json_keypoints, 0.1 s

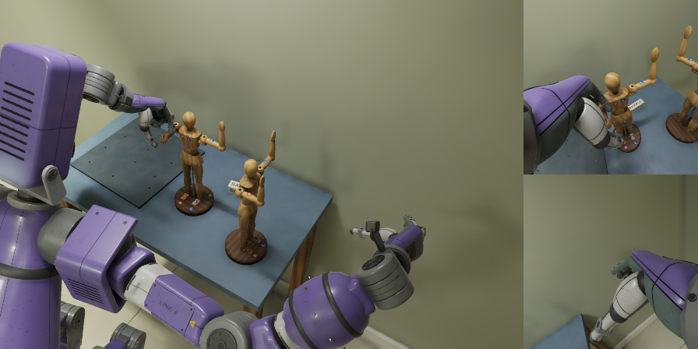R 311 -696 359, 67 47 -57, 57 -82 0, 96, tips 15 -12 123, 21 106 124, 4 106 125, -13 107 122. L 447 -126 297, -10 -33 -94, -97 25 1, 29, tips 15 -16 125, 15 -77 126, 6 -43 75, -10 -40 66. Base. Camera -340 -616 1094, 68 19 -71, 33 -94 6
{"right": {"points": [230.2, -751.6, 427.6, 277.9, -647.8, 358.9, 344.0, -743.2, 358.7], "thumb": [15.0, -12.1, 123.1], "index": [21.1, 105.7, 124.2], "middle": [4.0, 106.4, 125.3], "ring": [-12.5, 106.7, 121.6]}, "left": {"points": [459.0, -85.9, 409.3, 423.4, -119.6, 297.1, 471.1, -132.0, 296.5], "thumb": [15.3, -16.1, 124.5], "index": [15.2, -77.5, 125.6], "middle": [6.5, -43.3, 74.5], "ring": [-9.8, -40.4, 66.0]}, "base": [0.0, 0.0, 0.000]}

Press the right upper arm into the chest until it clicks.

{"right": {"points": [230.2, -751.4, 427.7, 277.9, -647.7, 359.0, 344.0, -743.0, 358.7], "index": [21.1, 105.6, 124.3], "ring": [-12.6, 106.7, 121.6]}, "left": {"points": [486.0, -73.4, 424.4, 443.4, -110.9, 315.6, 491.2, -128.3, 314.8], "thumb": [15.4, -14.9, 124.5], "index": [15.2, -78.3, 125.5], "middle": [6.4, -43.3, 74.6], "ring": [-9.9, -40.6, 65.8]}}
